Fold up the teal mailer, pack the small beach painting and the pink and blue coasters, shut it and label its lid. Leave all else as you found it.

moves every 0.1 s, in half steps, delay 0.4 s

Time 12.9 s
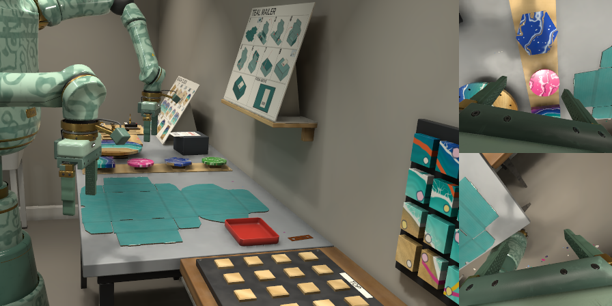C514 R432588477500600500495500400110e360532470 L435595676500600501495501400110e402480699

hold
B500498502
B499492508
B498483515
B497475523
B497468529
R499500498 L499498498 B497462535
B496457540
B496454542
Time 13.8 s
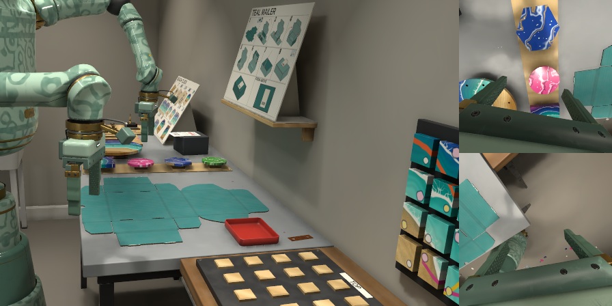C514 R435587476500600500498500400110e362532467 L432596675500600500498500400110e399480697

B496452544
B496451545
B496453543
B496456540
B497460536
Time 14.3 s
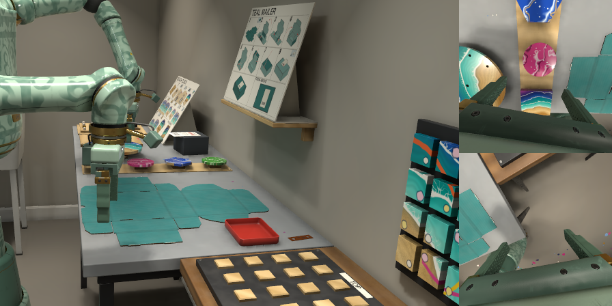C514 R450588470500600500514500401110e381532449 L415595665500600500514500401110e378480682

B497466531
B497473525
B498481518
B499489510
hold
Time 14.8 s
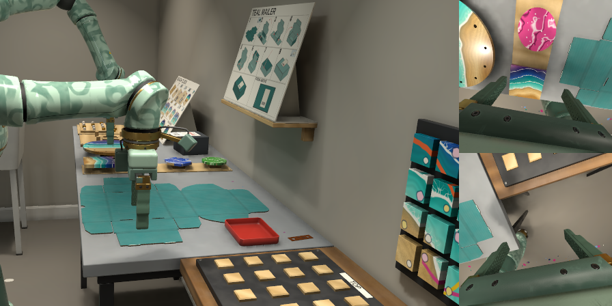C514 R464588466499600500528500404110e399532435 L402595654500600501528501404110e363480665

hold
hold
hold
hold
hold
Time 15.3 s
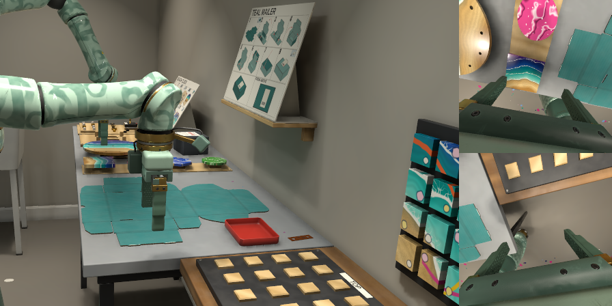C514 R468588465499600500531500405110e403532432 L399595652500600501532501405110e360480661

hold
Re502504497 L499498502e496502502
R500498500e503508495 Le493502503
Re503512495 Le493504503
R500496500e503512492 Le491504503
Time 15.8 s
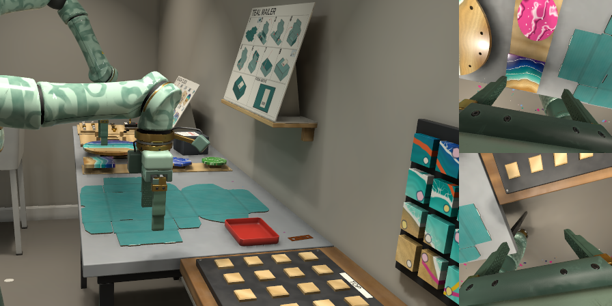C514 R468588465499600500531500405110e403532432 L399595652500600501532501405110e360480661

Re506514492 Le489506505
Re506516492 L498498499e488508504
Re506516492 Le487508505
Re506518492 Le485510504
Re507518490 Le485512504
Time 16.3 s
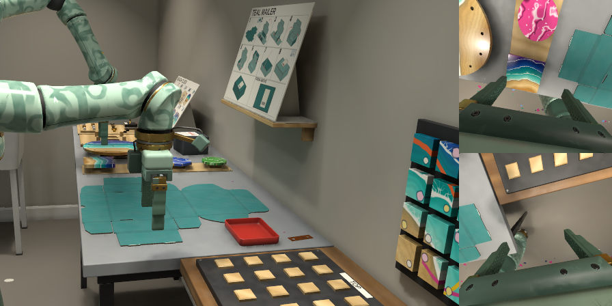C514 R468588465500600500531500405110e404535431 L399595652500600500532500405110e357482662

R499498502e508520491 Le483514503
Re508520491 L499498502e483514503
Re507520493 Le483516503
R498498499e507520493 Le483516503
Re507520493 L498500499e484516501
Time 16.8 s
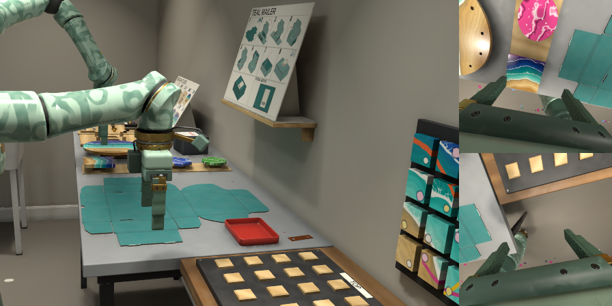C514 R468587466500600500531500405110e406540428 L399595652500600500532500405110e353485663

Re509520494 Le484518501
Re509520494 Le484518501
Re509520494 Le484520501
R500500500e509520494 Le483520500
Re508518496 Le486520500
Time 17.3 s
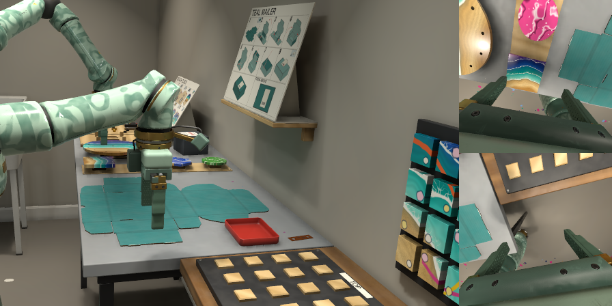C514 R468587465500600500531500405110e408545426 L399595652500600500532500405110e349489664

R498500499e507516497 L499502502e488516499
R498500499e504514498 Le493514500
Re506510499 Le496512499
R500502500
Re503506499 L498502499e498506499
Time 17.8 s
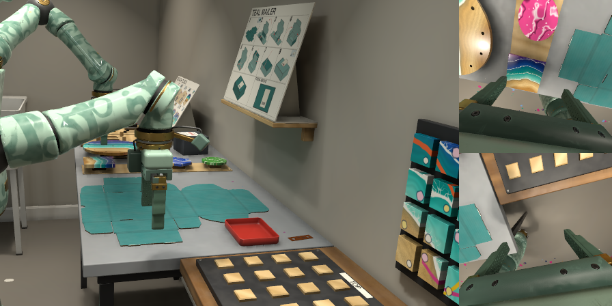C514 R468587465500600500531500405110e410550425 L399595652500600500532500405110e344494664

Le500506500
hold
hold
L500500500
hold
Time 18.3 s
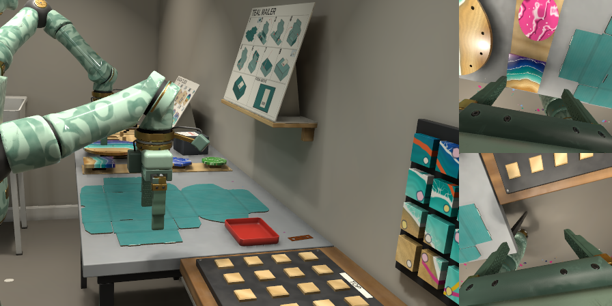C514 R468588465499600500531500405110e411552425 L399595652500600500532500405110e343496664

E500499
E492486
E478460
E464434
E458423
E464435
hold
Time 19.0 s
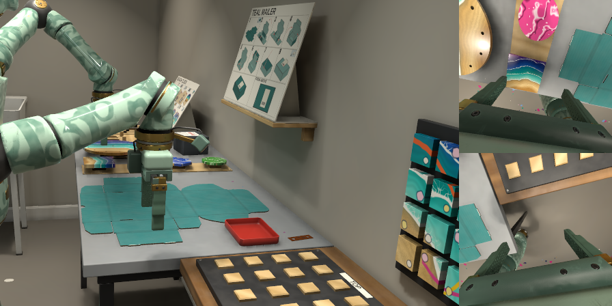C514 R468588465499600500531500405110e411552425 L399595652500600500532500405110e343496664

hold
hold
hold
hold
hold
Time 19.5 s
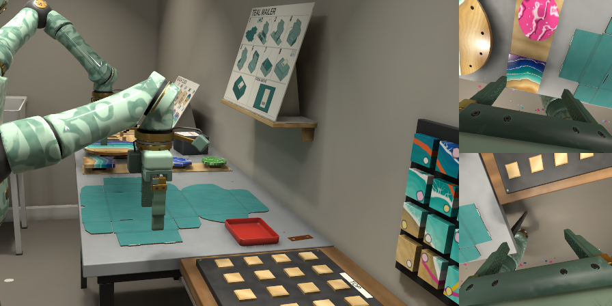C514 R468588465499600500531500405110e411552425 L399595652500600500532500405110e343496664

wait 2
L497498503
L492494509500498500500
L484492517501494498500
L478490521499492497500
L475490524497492497500e453512515
L469490526494492498500e442518519
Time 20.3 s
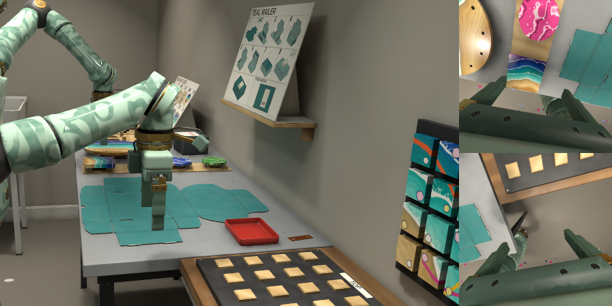C514 R468588465499600500531500405110e411552425 L399595653500600500532500405110e342496665

L464492524493490497500e438522517
L462496519491490496500e434528518
L461502510489492495500e434540518
L463508500486496496500e436552518
L469512487483500495500e440564518
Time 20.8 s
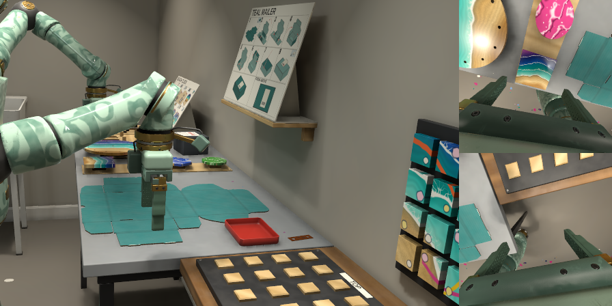C514 R468588465499600500531500405110e411552425 L391592659503600496540495408110e328499668

L477518473479504493500e445574518
L486522457477508492500e458584517
L496522442477514492500e471594516
L507520427475522492500e489600515
L519516415476530490500e510604513
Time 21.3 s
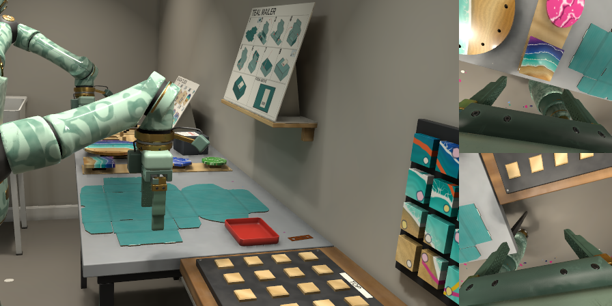C514 R468588465499600500531500405110e411552425 L382595657509598481541479411110e310515673

L527508405479536487500e530598511
L530500398482542486500e551590507
L531492396487548486500e570576504
L529486395491552485500e585562499
L528480399498556484500e597546496
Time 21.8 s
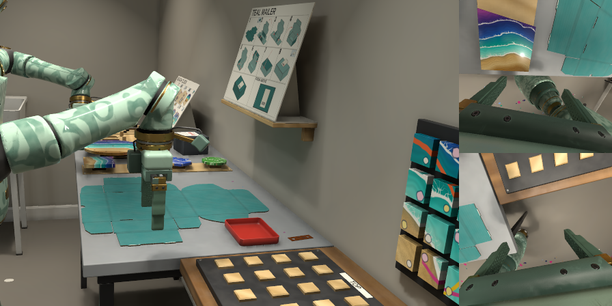C514 R468588465499600500531500405110e411552425 L386600637511590458518457411110e310541677

L521476405503556482500e604528490
L515476413508558482500e606510486
L510476426514558482500e606494482
L505478437518554484500e603480477
L502480449521552485500e595468475
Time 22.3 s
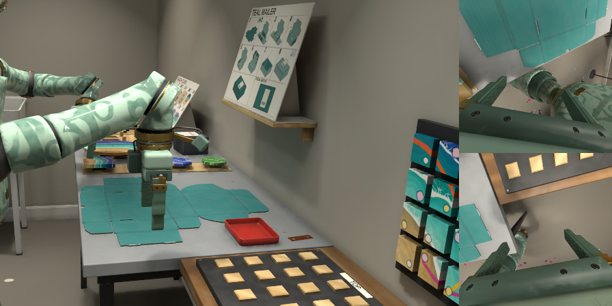C514 R468588465499600500531500405110e411552425 L393596609500587451467453418110e334556676

L499482461524548484500e586458471
L499484471526544485500e575454471
L500488480525540487500e565452469
L501490487524534489500e554452471
L501490492522528490500e545454471
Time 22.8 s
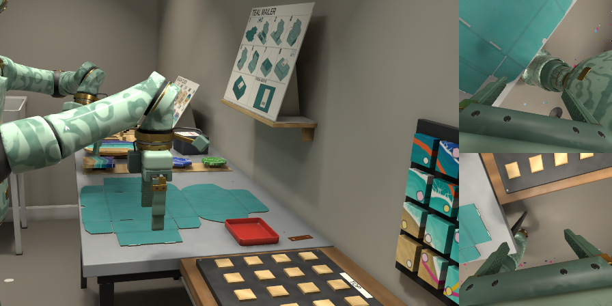C514 R468588465499600500531500405110e411552425 L395591594492594467427472437110e356553671

L502492496519524491500e534460475
L500494500517518492500e524466480
L499494502513514495500
L500496500508508497500
hold
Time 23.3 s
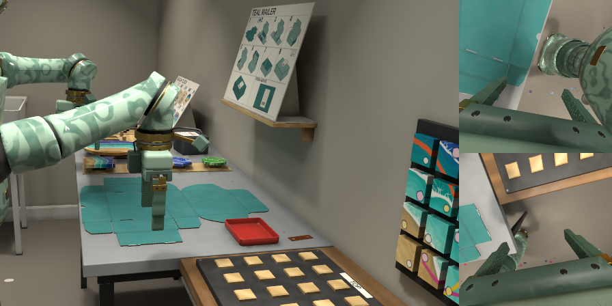C514 R468588465499600500531500405110e411552425 L396588589497600493407495463110e375538662

hold
L497498501500500500500
hold
L500500500
hold
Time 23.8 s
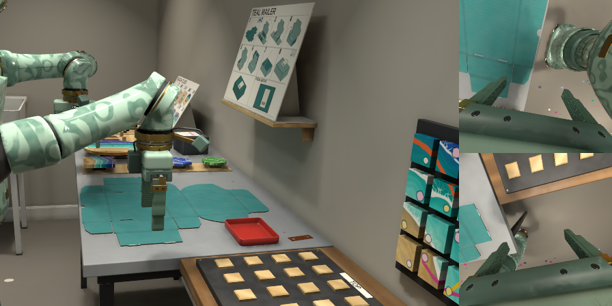C514 R468588465499600500531500405110e411552425 L396587589500600500405500469110e377534660

R497502512502500501460
R489510552507500503460
R481518590512500503460
R478524608514500504460
R477524610516500504460e530540541
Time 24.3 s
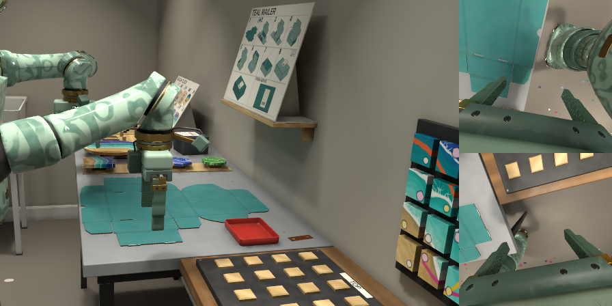C514 R468588466499600501531501405106e411552425 L396587589500600500405500469110e377534660

R476524612516500504463
R477524610516500504500
R478522608516500504500
R475524609516500504500
R477524610516500504500e522546561
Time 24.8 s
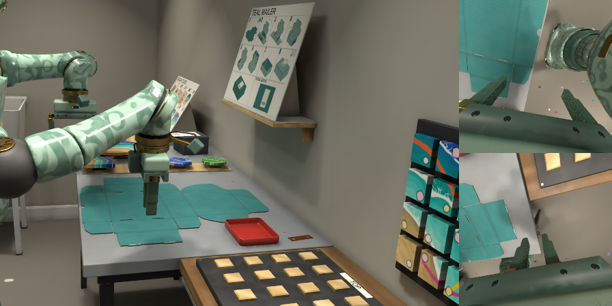C514 R463593491496599511531512406012e417558432 L396587589500600500405500469110e377534660

R477524610516500504500e518548566
R477524610516500504500e514546569
R477524610516502504500e509544571
R478524608516502504500e504544573
R478524608516500503500e500544576
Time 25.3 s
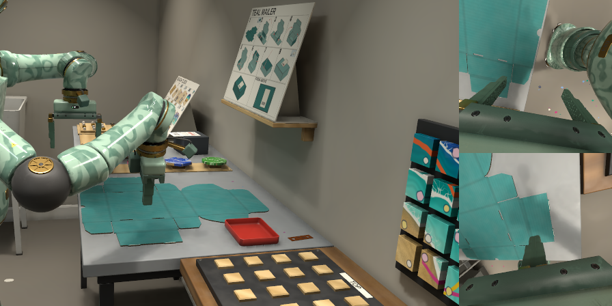C514 R456601523491596525530527408000e426571450 L396587589500600500405500469110e377534660

R478524608516500503500e496542576
R478524608516500503500e490538580 L500508496500500500460
R478524608516500504500e485536581 L509542478500500500460
R479526606514502504500e482532579 L520576463500500500460
R481528601514502504500e477530575 L525592456499502502460
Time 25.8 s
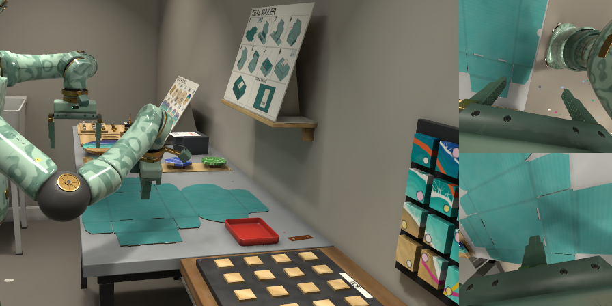C514 R450607553487591538528541413000e427582471 L396587589500600500405500469110e377534660

R484532584513500501500 L523594456499502502460
R489544547509500499500 L520590458500500500468
R501548518 L517584466
R523532508 L510570481
R535512509 L503552493498500499500
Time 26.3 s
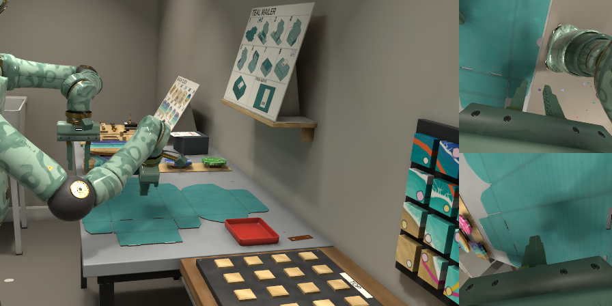C514 R445614578483586548526551418000e423589489 L400604582498600500405498470022e383545654

R527512507 L502528501
hold
R505510498
hold
L504504502
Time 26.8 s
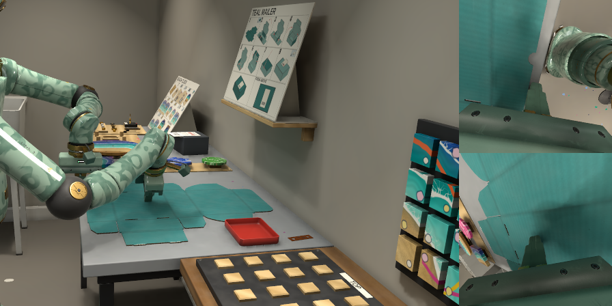C514 R449620584483584551526554420000e421591496 L403622576498600500405498470000e386562646

R505512498 L513504505
R505514498 L520504509
L520504509
L515502506
L511490505
L511478505
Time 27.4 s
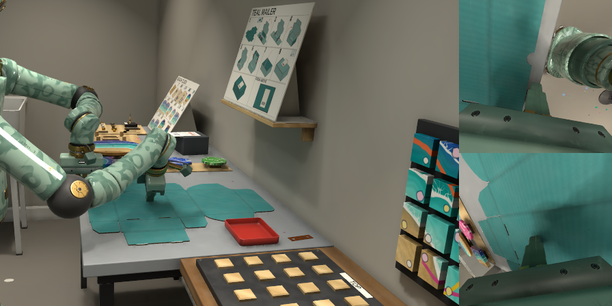C514 R449620584483584551526554420000e421591496 L404622576498600500405498470000e385562646

L513462505500500496500e505478504
R499514497 L517452505501500494500e507472505
L531446509503500493500e509460504
L547446513503498493500e508458501
L561454519502498490500e506468502
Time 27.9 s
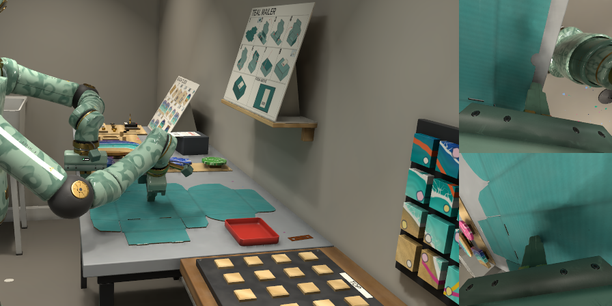C514 R449620584484584552526554420000e421591496 L406619577498600500405498470000e386560647

L551470517503500488500e504482502
L488492497507500479500e502492501
L430518477511500470500e506502492
L420552475510500467500e509530480
L446572484507500473500e505554474
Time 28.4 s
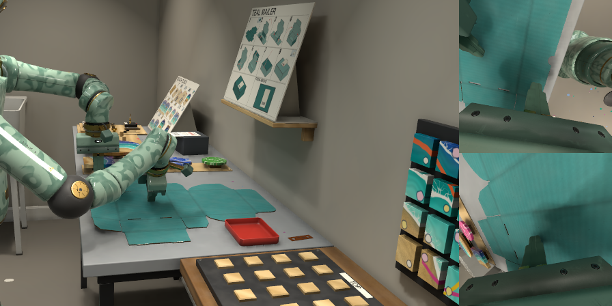C514 R450620584484584552526554420000e421591496 L417607581505600502405505469000e388551648

L494560499508500477500
L533526510507500479500
L546484515504500484500
L551452517504500491500
L562448522502500496500
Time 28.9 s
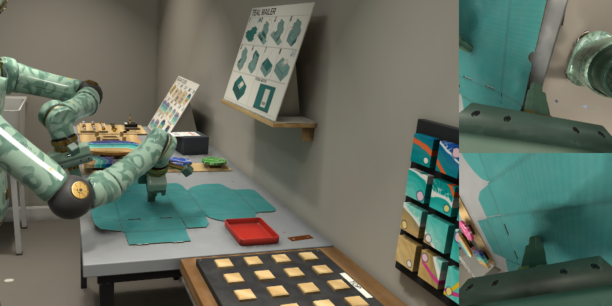C514 R450620584484584552526554420000e421591496 L404619577531595510410533471000e389559643

L570460525499500502500
L571478532498500506500
L556496532496500509500
L543508531497500507500
L535516530497500507500
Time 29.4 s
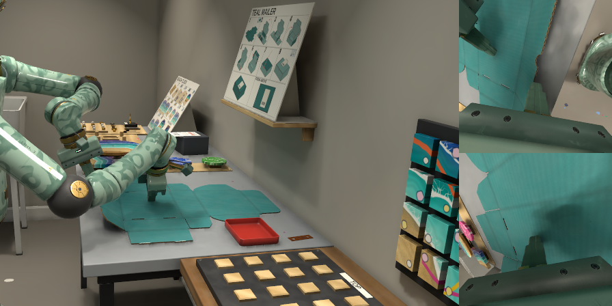C514 R450620584484584552526554420000e421591496 L417610581536592512412538472000e388552646

L524516530498500506500
L504514528497498503500
L455502520491486501500
L412492517486474498500
L411496530486472498500e441502551
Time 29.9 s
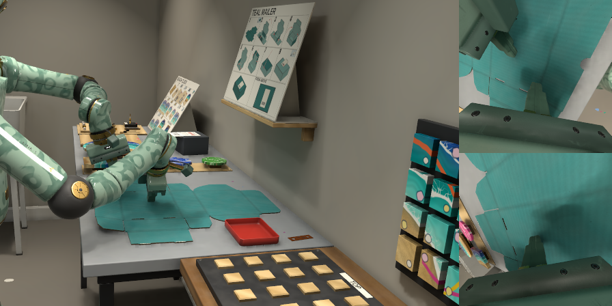C514 R450620584484584552526554420000e421591496 L429613590529595510409530471000e384554651

L432508547487474501500e426512556
L451514570485472500500
L475514580483470499500
L523508564483468499500
L568504535486468498500
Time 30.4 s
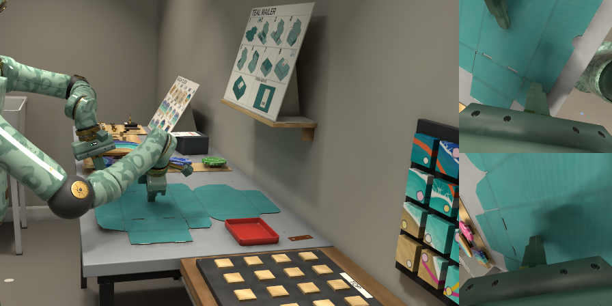C514 R450620584484584552526554420000e421591496 L413613596528596505416527453000e375554660

L587502500486468498500
L583500472484468497500
L567498446482468497500
L545498426482468497500
L515498419484468497500
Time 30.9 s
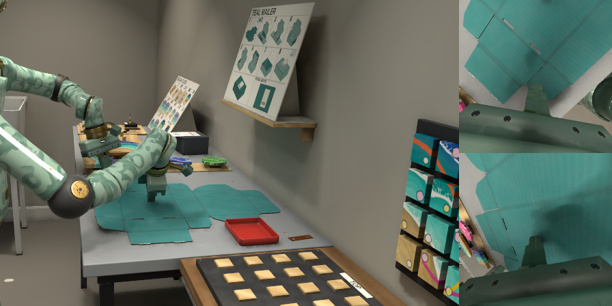C514 R450620584484584552526554420000e421591496 L420615610529596498436518425000e360556669

L491500424484468497500
L481500442484470497500
L488498467485472500500
L527492507492470509500
L566488545497468516500
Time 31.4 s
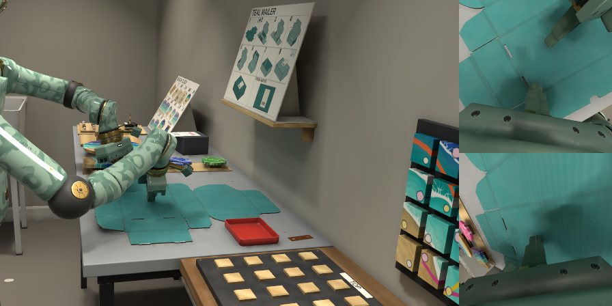C514 R450620584484584552526554420000e421591496 L429615594532595493459507409000e372559660

L578488572500468520500
L568492590501468522500
L557498600501466522500
L549506605500466520500
L544510606501468518500
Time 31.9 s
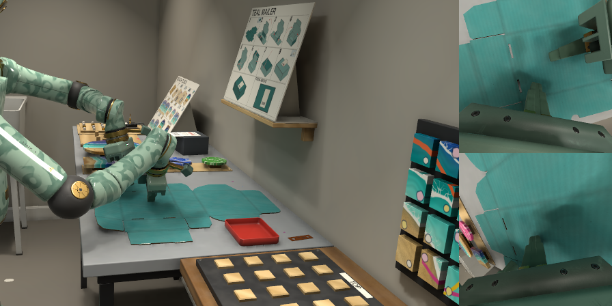C514 R450620584484584552526554420000e421591496 L438614597525597496490498400000e378557656

L539512603503470519500
L532514588502474516500
L525518565502480512500
L515534537501488507500
L505542513
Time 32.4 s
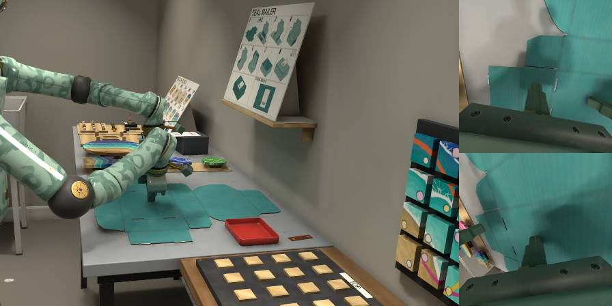C514 R450620584484584552526554420000e421591496 L450615622508600501519499402000e381554655

L500530500
hold
hold
L488470488503526497500
L470436472508552497500
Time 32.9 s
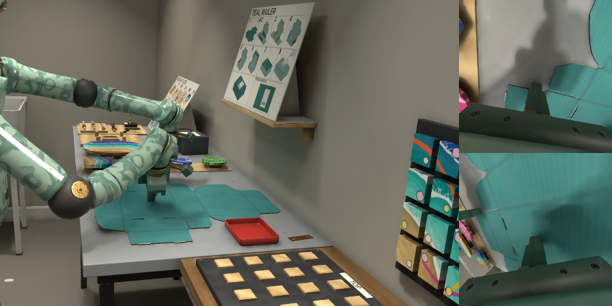C514 R450620584484584552526554420000e421591496 L454622634499600501531502405000e385556649

L449442450509562495500
L431474427508564497500
L421492414507564499500
L418496411507566499500
L417496413508566497500
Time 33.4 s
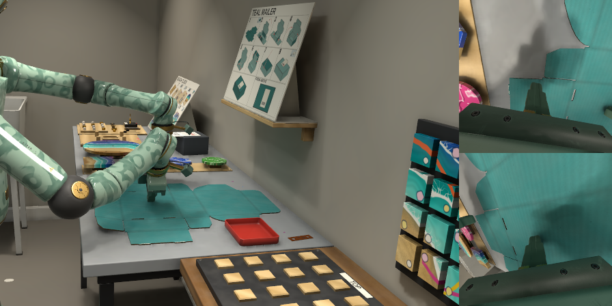C514 R450620584484584552526554420000e421591496 L449613628503600505502505400000e381552655

L417496413508564497500
L419496414507564499500
L421496414507564499500
L424502413507564499500
L431512416508564497500
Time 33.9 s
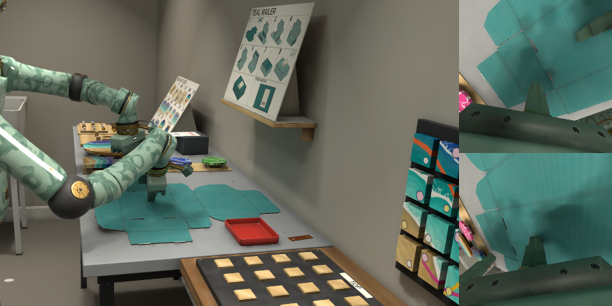C514 R450620584484584552526554420000e421591496 L428611605511599509446513417000e378553658

L445528425508558497500
L461542438505548498500
L479550463502528501500e503554473
L491550485
L496532498
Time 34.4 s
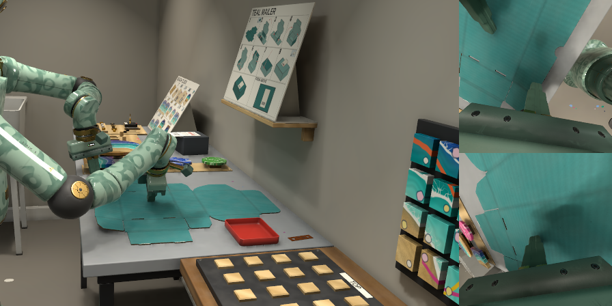C514 R450620584484584552526554420000e421591496 L409613583519598508410521462000e385556650

hold
hold
L511502505
R498516499 L521500507500500500500
L523496508500500496500
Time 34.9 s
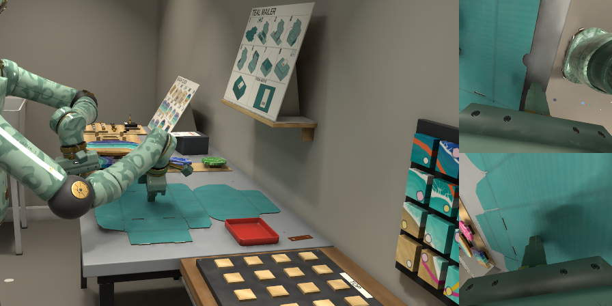C514 R450620584484584552526554420000e421591496 L406622578520598506406521473000e384565646

L517492505502500490500
L516484504504500484500
L521472507506500481500
L533464510505500478500
L542460514504500480500
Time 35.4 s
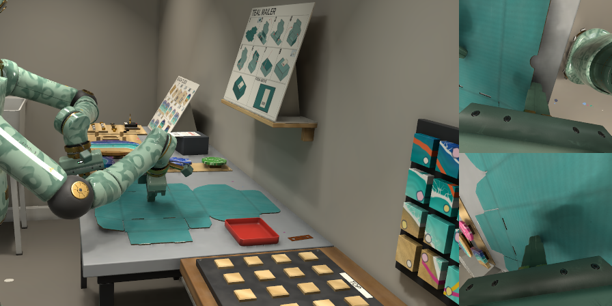C514 R450620584484584552526554420000e421591496 L410621578522597507406523474000e384565646

L555458519
L563464525501500498500
L567482531500500504500
L561496535499500506500
L553508538497498507500
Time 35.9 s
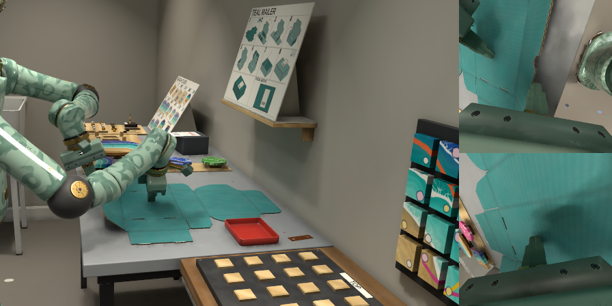C514 R450620584485584552526554420000e421591496 L417612581536593510411538475000e386558647

L543516536497498507500
L532520533499500506500
L512518529498498504500
L461504525493484501500e468508530
L417494526487474499500
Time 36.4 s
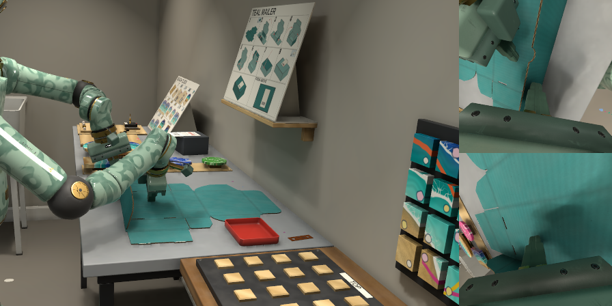C514 R450620584485584552526554420000e421591496 L431611588530595508408531474000e384558650

L413500535486472498500
L431508549486472498500
L451512568485470500500
L474514582485470500500
L519510567485470500500
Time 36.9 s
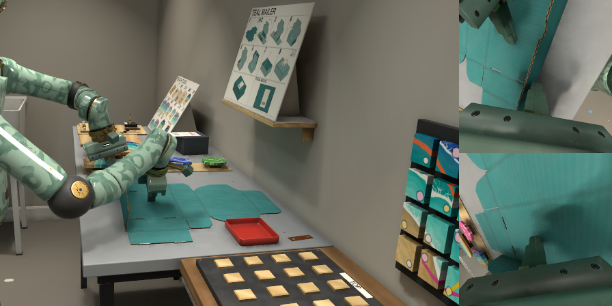C514 R450620584484584552526554420000e421591496 L420612596528596505413528459000e374559659

L565504536483468499500
L588504503482468501500
L589512479482466501500
L570506447483466499500
L545498424484468497500
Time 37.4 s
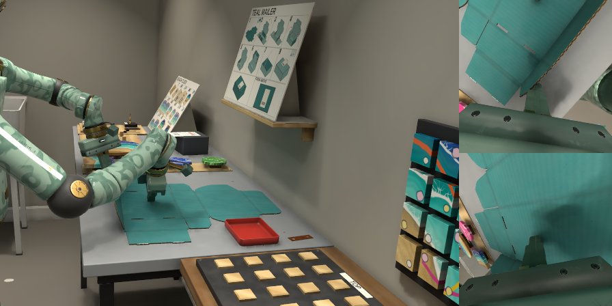C514 R449620584485584552526554420000e421591496 L419614611529596498429521433000e358559669

L515498417484468497500
L490500426484468497500
L479500443484470497500
L485498463485472500500
L525492502492470509500
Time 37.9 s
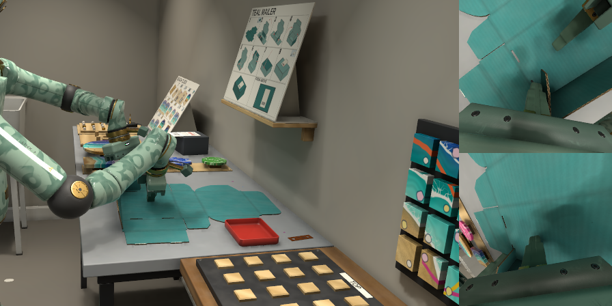C514 R449620584484584552526554420000e421591496 L434615599530595493450509414000e370562661

L567488542497468516500
L582488572500468520500
L574492588502468520500
L561500597502466520500
L553506601502468520500
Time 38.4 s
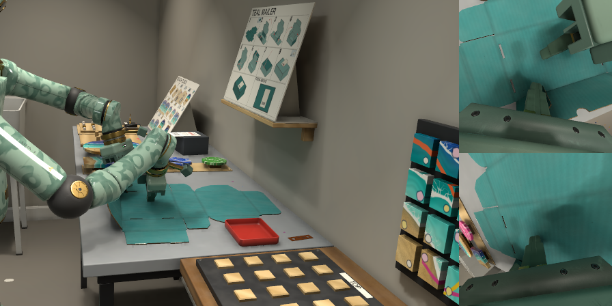C514 R449620584484584552526554420000e421591496 L438614593528596493480498402000e378562654

L549510605502468520500
L547512605503468519500
L540514589502472516500
L532518568502478512500
L518532540502488505500
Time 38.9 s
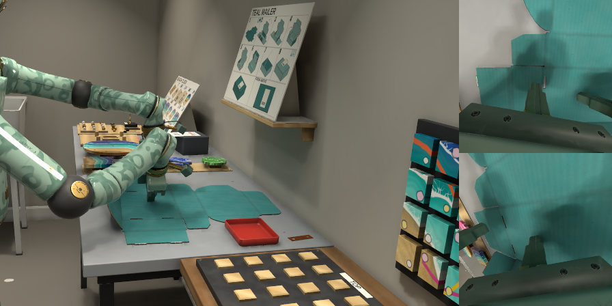C514 R449620584484584552526554420000e421591496 L454614618509600500511499401000e384557650

L506544516
L501532503
L500512500
hold
hold
